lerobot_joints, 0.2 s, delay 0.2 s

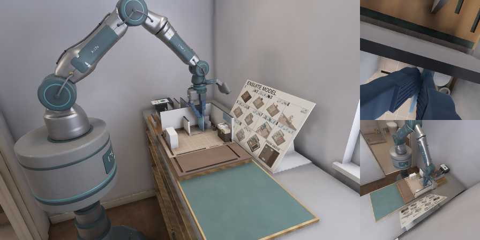R joints -19 45 92 -1 41 97, 601 192 113, 1 0 -100, 98 22 1, 3. Torso joints 233. Base. Camera 432 -831 562, 5 91 -41, 99 -9 -7
{"j1.pos": -18.7, "j2.pos": 45.5, "j3.pos": 92.5, "j4.pos": -0.6, "j5.pos": 41.5, "j6.pos": 96.6, "grip.pos": 3, "t1.pos": 233.0, "forward.pos": 0.0, "left.pos": 0.0, "turn_left.pos": 0.0}

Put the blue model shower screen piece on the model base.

{"j1.pos": -18.7, "j2.pos": 46.1, "j3.pos": 92.5, "j4.pos": -0.6, "j5.pos": 40.7, "j6.pos": 96.6, "grip.pos": 0, "t1.pos": 233.0, "forward.pos": 0.0, "left.pos": 0.0, "turn_left.pos": 0.0}
